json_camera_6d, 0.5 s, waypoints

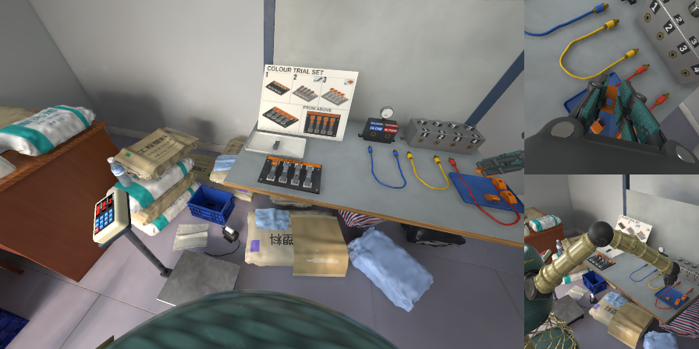R 762 -26 656, -21 25 95, 90 -33 28, 21. Head 13 45. Camera 546, 0 -71 -70
{"arm": {"position": [0.762, -0.026, 0.656], "rotation": [-0.385, -0.910, 0.153, 0.900, -0.333, 0.282], "gripper": 0.021}, "head": [0.232, 0.778]}

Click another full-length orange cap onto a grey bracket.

{"arm": {"position": [0.577, -0.048, 0.675], "rotation": [-0.262, -0.961, 0.086, 0.963, -0.255, 0.090], "gripper": 0.000}, "head": [0.231, 0.778]}
